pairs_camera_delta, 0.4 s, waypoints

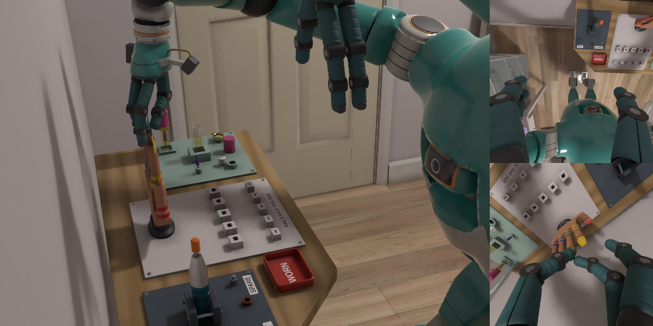R -156 -68 1105, -5 89 45, -37 40 -84, 22, tips 0 -5 143, 12 58 147, -12 10 141. L 91 -103 741, 5 87 49, -25 -46 85, 126, tips 0 75 145, 12 -74 147, -12 -74 147. Base. Camera 1484, -5 -87 -49

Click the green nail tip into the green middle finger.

R: position x=+0 y=+0 z=+0 grip=+23 thumb thumb_x=+0 thumb_y=-17 thumb_z=+3 index index_x=+0 index_y=+0 index_z=+0 middle middle_x=+0 middle_y=+8 middle_z=+4 | L: position x=+0 y=+0 z=+0 | base forward=+0 left=+0 turn_left=+0.0
